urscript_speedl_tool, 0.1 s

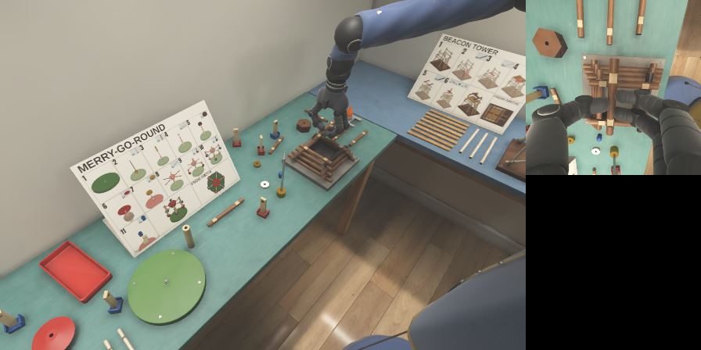R 235 664 852, 0 100 0, 72 1 -69, 7, tips 0 -17 159, 15 12 160, -15 11 161. Base. Camera 783, 1 72 69, 100 -1 0

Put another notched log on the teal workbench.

speedl(in_tool([0.209, 0.129, -0.006, 0.00, 0.00, 0.00]), a=5)
rq_move(255)
set_thumb([0.000, 0.000, 0.000])
set_index([0.000, 0.000, 0.000])
set_middle([0.000, 0.000, 0.000])
set_base([0.000, 0.000, 0.00])
